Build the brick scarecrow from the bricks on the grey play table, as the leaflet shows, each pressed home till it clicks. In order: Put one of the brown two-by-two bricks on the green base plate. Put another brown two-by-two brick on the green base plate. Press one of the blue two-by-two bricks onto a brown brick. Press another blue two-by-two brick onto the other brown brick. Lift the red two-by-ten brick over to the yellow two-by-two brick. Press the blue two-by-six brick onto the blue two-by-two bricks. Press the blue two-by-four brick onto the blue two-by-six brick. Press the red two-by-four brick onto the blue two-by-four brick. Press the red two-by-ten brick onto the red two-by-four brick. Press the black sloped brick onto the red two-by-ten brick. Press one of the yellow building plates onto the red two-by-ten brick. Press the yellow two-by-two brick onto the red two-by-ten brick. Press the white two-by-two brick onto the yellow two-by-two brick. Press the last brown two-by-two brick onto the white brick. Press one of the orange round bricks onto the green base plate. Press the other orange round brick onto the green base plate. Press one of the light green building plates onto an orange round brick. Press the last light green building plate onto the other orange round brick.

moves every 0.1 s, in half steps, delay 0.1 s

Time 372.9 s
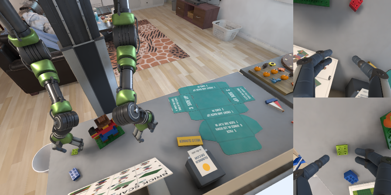C547 R388676327502599490599499516060t500461637i512538638m488538639e367572397 L488654336500600500579500561050t500534645i512468647m488467647e470565405

R500506502t500505493i500495493m500495493
R500514502
R500526502t500505493i500495493m500495493
R500536502t500504497i500496497m500496497
R500536502t500505499i500495499m500495499
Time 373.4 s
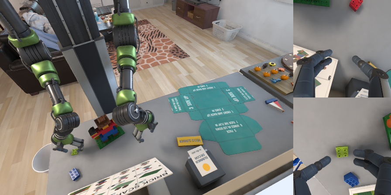C547 R388679327502599490599500516049t500467630i512532631m488532631e368572396 L488654336500600500579500561050t500534645i512468647m488467647e470565405

R500528502
R500514502t500505500i500495500m500495500
Rt500506500i500495500m500495500
Rt500506500i500495500m500495500
Rt500506500i500495500m500495500
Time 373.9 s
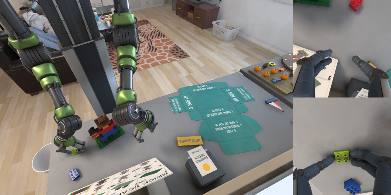C547 R388683327502599490599499516035t500474630i512525631m488526631e370572393 L488654336500600500579500561050t500534645i512468647m488467647e470565405

Rt500506500i500495500m500495500
Rt500506500i500495500m500495500
R500500502t500506500i500495500m500495500
Rt500500499i500500499m500498500
Rt500504497i500497498m500497498
R498500502
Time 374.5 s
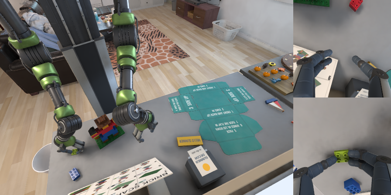C547 R388683328502599490599499516024t500480630i512521631m488520631e370572393 L488654336500600500579500561050t500534645i512468647m488467647e470565405

R499492504t500505498i500496499m500496498
R493480509
R482470525500498502500t500504499
R475464545500494502500i500497499
R488468575500488502500t500505498
R518472594500484500500t500506497i500496498m500496498
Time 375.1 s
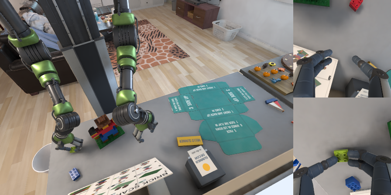C547 R386679331502600490598500517021t500481629i512520630m488520630e366571398 L488654336500600500579500561050t500534645i512468647m488467647e470565405

R555478598500480500500
R582484592502478500500t500507496i500495498m500495498
R599486585502476502500
R605488582502474502500t500508496i500494498m500494498
R607488584502474502500
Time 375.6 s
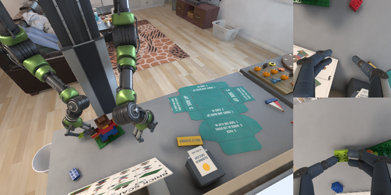C547 R396675350502600490595501531021t500482629i512520630m488520630e352569397 L488653336500600500579500561050t500534645i512468647m488467647e470565405

R609488585504474501500t500509495i500493497
R610486587504474501500t500510495m500493497
R609486585504476501500
R613490572504476499500t500511494i500492496m500492497
R614494554504478499500
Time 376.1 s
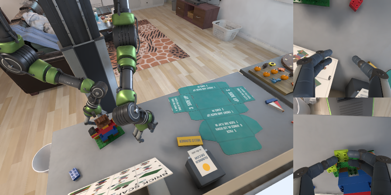C547 R421672369502600492587503550021t500482629i512520631m488520631e363572382 L488654336500600500579500561050t500534645i512468647m488467647e470565405

R600502516504482499500t500512493i500491496m500491496
R580508481502486502500
R551512465
R529512469500494500500t500513492i500490495m500490496
R513508484
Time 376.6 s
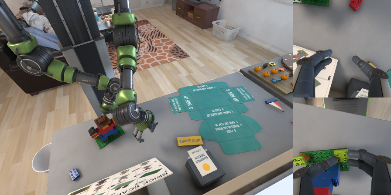C547 R438673370502600494581502559021t500482629i512520631m488520631e377573383 L488654336500600500579500561050t500534645i512468647m488467647e470565405

Rt500514491i500489495m500489495
hold
Rt500515490i500488494m500488494
hold
Rt500516489i500487493m500487494
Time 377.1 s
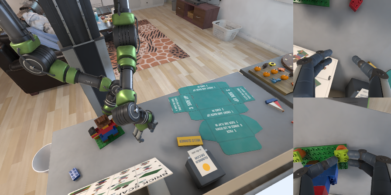C547 R440674368502600494580502560021t500482629i512520631m488520631e379573383 L488654336500600500579500561050t500534645i512468647m488467647e470565405

R498502500501500496500
R496508501501498492500
R496510501500498490500
R498510500501500492500
hold
R498506500
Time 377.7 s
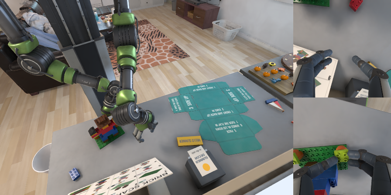C547 R440675368507600494579497561020t500483628i512521631m488518630e376573383 L488654336500600500579500561050t500534645i512468647m488467647e470565405

R498510502i500485492m500488494
R498516500
R498518500
hold
Rt500516492i500486494
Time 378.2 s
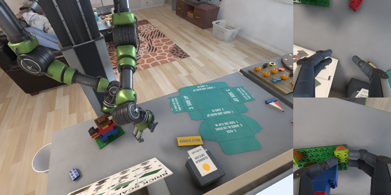C547 R440676368508600494580497560020t500482627i512521630m488518630e377573383 L488653336500600500579500561050t500534645i512468647m488467647e470565405

R498512500
R498508500
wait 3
R498504502
R498498502
R498498500
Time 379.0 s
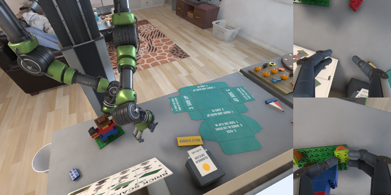C547 R440676368508600495580497560020t500482627i512521630m488518630e377573383 L488654336500600500579500561050t500534645i512468647m488467647e470565405

R498496500
R496498501502500498500
R496500503503500495500
R498504502
R500504502
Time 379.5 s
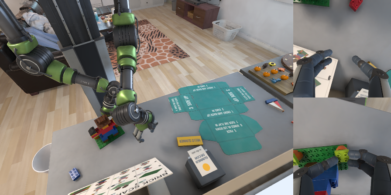C547 R439675368509600496580496560020t500483628i512521630m488518630e375573383 L488654336500600500579500561050t500534645i512468647m488467647e470565405

R500506502
R500508502
hold
hold
hold
R500508502
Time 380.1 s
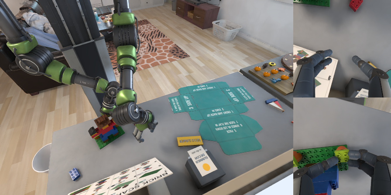C547 R439676368510599496580495560020t500483628i512521630m488518630e375573383 L488654336500600500579500561050t500534645i512468647m488467647e470565405

R500510502
R500512500
R498512500
hold
hold
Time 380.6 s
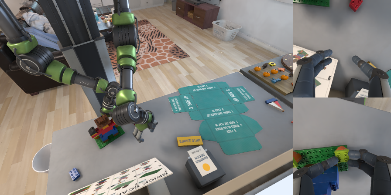C547 R439676368510599496580495560020t500483628i512521630m488518630e375573383 L488653336500600500579500561050t500534645i512468647m488467647e470565405

R500508502
R500504502
hold
hold
hold
